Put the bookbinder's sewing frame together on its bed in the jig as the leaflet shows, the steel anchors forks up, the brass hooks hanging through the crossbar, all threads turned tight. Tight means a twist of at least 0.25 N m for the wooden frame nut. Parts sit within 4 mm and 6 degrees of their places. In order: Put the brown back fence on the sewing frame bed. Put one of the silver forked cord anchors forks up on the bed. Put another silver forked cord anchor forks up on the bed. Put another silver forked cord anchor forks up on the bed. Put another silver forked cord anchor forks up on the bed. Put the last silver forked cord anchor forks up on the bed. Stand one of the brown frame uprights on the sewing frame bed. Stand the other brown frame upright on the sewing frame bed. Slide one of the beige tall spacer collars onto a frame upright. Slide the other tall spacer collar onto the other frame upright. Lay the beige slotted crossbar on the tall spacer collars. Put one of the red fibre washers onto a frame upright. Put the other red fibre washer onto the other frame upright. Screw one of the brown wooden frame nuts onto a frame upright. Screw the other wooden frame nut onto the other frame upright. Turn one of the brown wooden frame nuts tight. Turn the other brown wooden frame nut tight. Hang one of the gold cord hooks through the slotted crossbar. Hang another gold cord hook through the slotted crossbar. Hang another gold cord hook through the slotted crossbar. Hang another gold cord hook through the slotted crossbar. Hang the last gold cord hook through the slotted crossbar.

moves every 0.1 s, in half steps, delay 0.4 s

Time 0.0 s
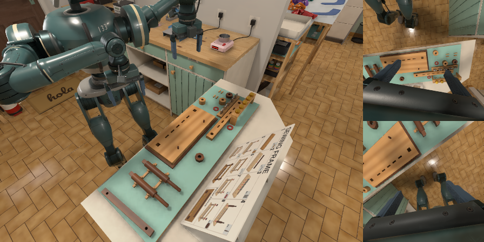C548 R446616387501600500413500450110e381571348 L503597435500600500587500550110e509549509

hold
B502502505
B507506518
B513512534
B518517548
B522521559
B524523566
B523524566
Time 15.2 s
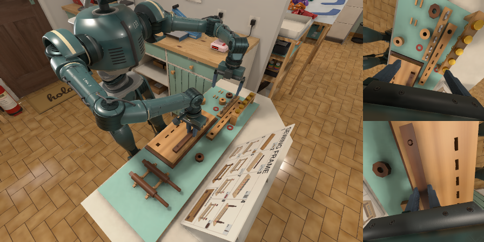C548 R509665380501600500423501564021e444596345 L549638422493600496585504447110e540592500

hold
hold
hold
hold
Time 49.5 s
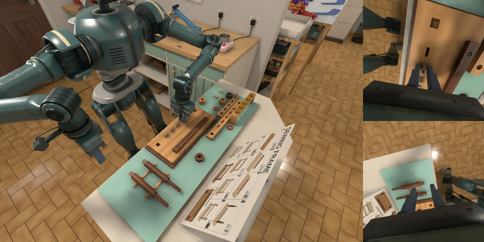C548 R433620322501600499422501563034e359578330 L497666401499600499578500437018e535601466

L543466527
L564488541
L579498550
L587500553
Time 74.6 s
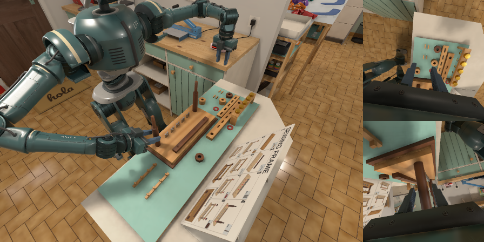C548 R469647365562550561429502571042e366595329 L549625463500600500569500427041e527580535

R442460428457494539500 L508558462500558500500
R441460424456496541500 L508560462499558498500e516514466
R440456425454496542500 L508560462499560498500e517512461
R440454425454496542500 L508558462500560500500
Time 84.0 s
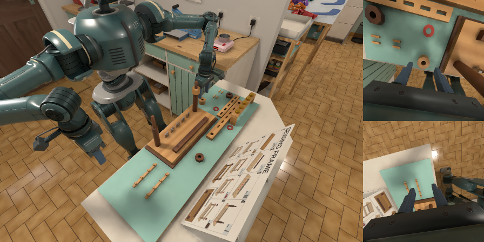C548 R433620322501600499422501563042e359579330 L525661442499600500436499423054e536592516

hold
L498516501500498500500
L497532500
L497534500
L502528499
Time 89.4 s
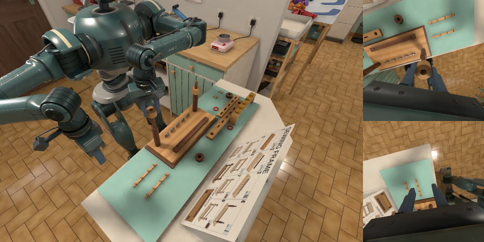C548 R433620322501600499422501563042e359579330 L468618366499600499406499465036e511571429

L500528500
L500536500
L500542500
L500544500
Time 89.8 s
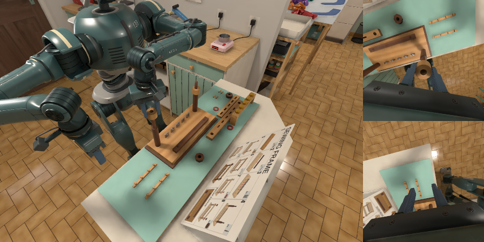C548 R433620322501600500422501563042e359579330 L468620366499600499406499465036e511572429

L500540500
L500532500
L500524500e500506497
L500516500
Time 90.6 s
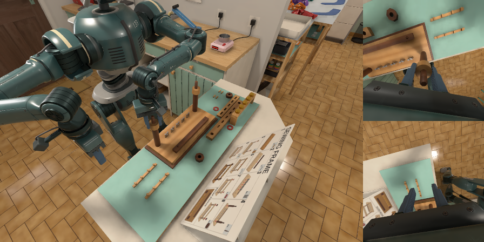C548 R433620322501600499422501563042e359579330 L468635366499600500406499465036e512580429

L500506500500500500514
hold
hold
hold
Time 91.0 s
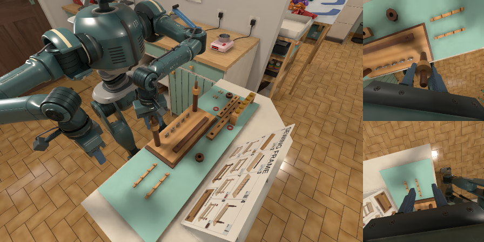C548 R433620322501600499422501563042e359578330 L468636366499600499406499465036e512579428

L500496500
L500486500
L500472500
L500450500
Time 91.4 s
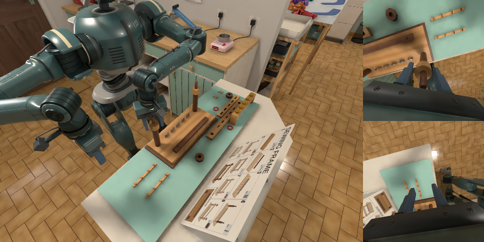C548 R433620322501600500422501563042e359579330 L468636366499600499406499465050e512580428

L500430500
L500418500
L501416502e493454501
L504424502500498500500e495454507
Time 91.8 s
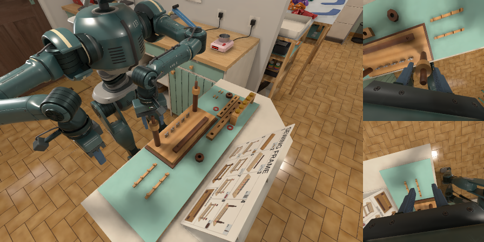C548 R433620322501600499422501563042e359578330 L468633366499600499406499465050e512578428

L508442504500492500489
L524478511500480500500
L545510518500466500500
L561538525500452500500
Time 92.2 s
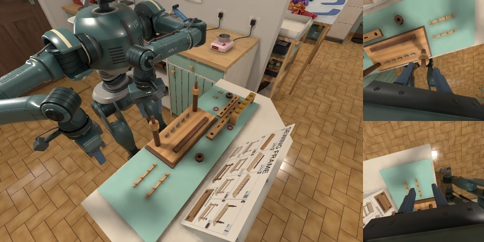C548 R433620322501600499422501563042e359579330 L469616366499600499406499465050e511570429

L574554531500442500500
L580560533501438502500
L580558533500438500500e548524554
L579560534500436500500
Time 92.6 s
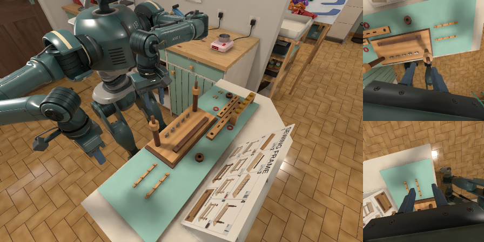C548 R433620322501600499422501563042e359579330 L474610369500600499413499451039e514566432

L579560534500436500500
L580560533500436500500
L580558533500436500500
L580560536500436500500
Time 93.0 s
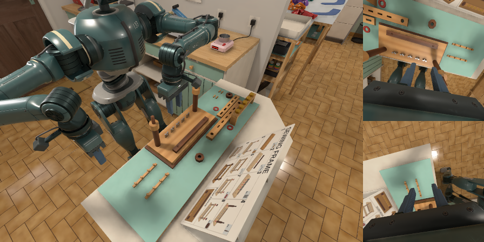C548 R433620322501600500422501563042e359579330 L491623375499600499444499417039e526573443

L580560536500436500500e522524549
L580560533502436499500
L580560533502436499500
L582558534500436500500
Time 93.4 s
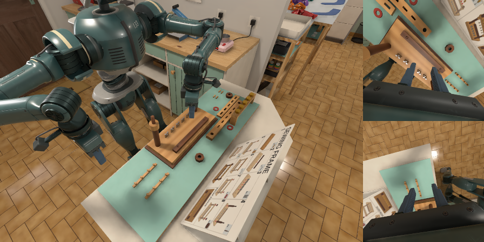C548 R433620322501600500422501563042e359579330 L509636383499600499491499400039e533580455

L579558534500438500500
L569558529500446500500
L556556525499454498500
L534546514499472498500
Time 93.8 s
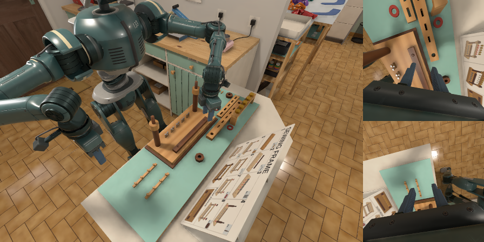C548 R433620322501600500422501563042e359579330 L527650390500600500540500408039e537586465

L512534506500490500500e499508498
L503518500
hold
hold
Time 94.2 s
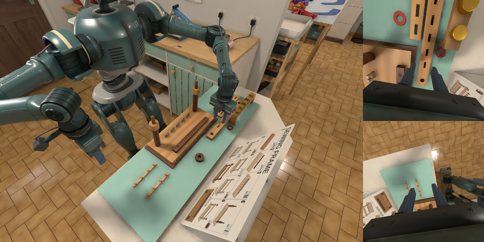C548 R433620322501600499422501563042e359579330 L542663397499600499574500433039e538593471

hold
hold
L497514500
L497528500
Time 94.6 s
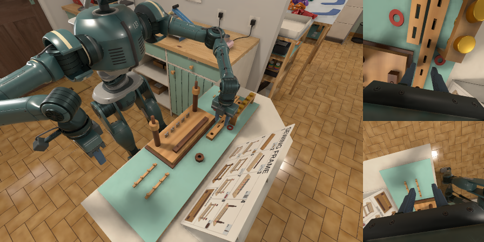C548 R433620322501600499422501563042e359579330 L544667398499600499577500437039e538594471

L500532500
L500526500
L498516501
L500504500
hold
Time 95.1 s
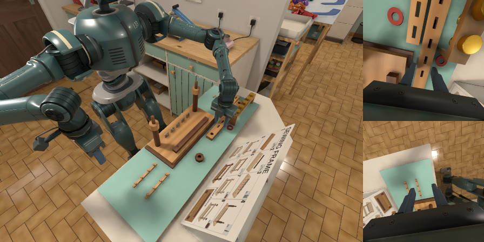C548 R433620322501600499422501563042e359579330 L544670398499600500577500436039e538596470

L500500500500500500461
hold
L500500500
hold
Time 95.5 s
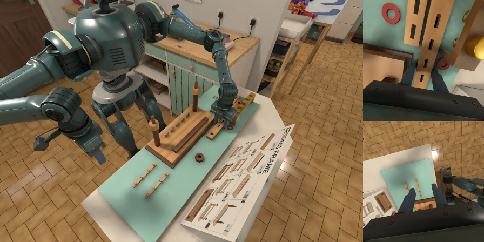C548 R433620322501600499422501563042e359579330 L544674398499600499577500436039e537597470

L500498500
L500486500
L499470498
L490452498
L481440495
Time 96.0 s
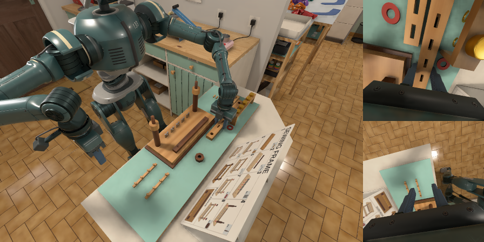C548 R433620322501600499422501563042e359579330 L544674398499600499577500436033e537597470

L468428492
L454420488e504460492
L447414486e502456493
L446416487e500458487
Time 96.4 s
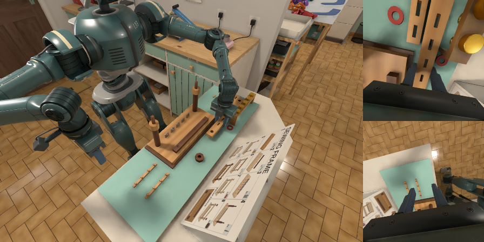C548 R433620322501600500422501563042e359579330 L543668397499600499577500437033e538595471

L446416487
L446418487
L445416485
L443418484
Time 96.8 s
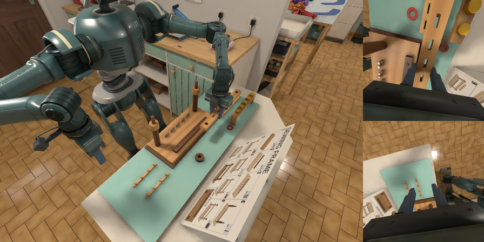C548 R433620322501600500422501563042e359579330 L534651395499600499577500437033e539587470

L435428483
L427440482
L418454478e479468458
L410466475
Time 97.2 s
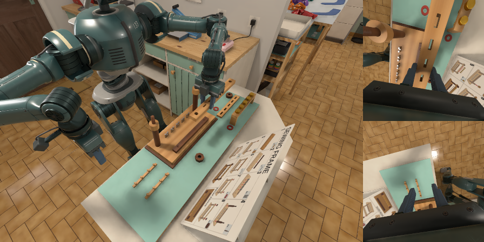C548 R433620322501600499422501563042e359579330 L522632392499600499577500437033e538578466

L407480474
L409490476
L422498480
L442506485
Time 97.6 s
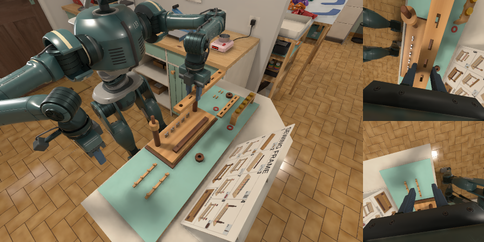C548 R433620322501600499422501563042e359579330 L505618388499600500577500437033e534571458

L464516490500500500500
L486524496
L497516500
hold
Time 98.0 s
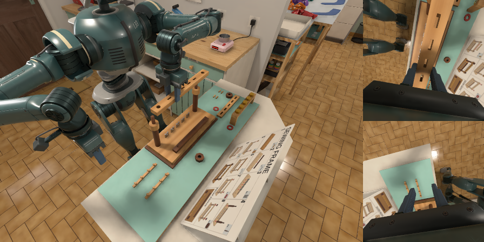C548 R433620322501600500422501563042e359579330 L486615383499600500577500437033e527568446

L500500500
hold
hold
L500506500
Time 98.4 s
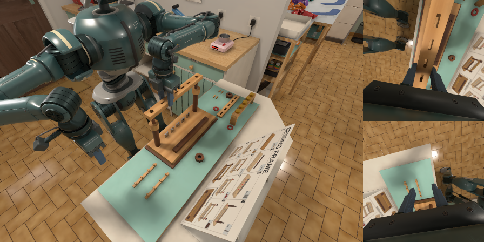C548 R433620322501600499422501563042e359579330 L481619382499600500577500437033e525570443

L500514500
L500522500e500502500
L500526500
L500532500
L500536500502500499500
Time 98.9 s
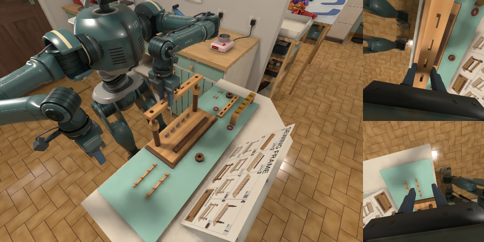C548 R433620322501600499422501563042e359579330 L481620382499600500577500437033e525571443

L500530500
L502518499
L500508500
hold
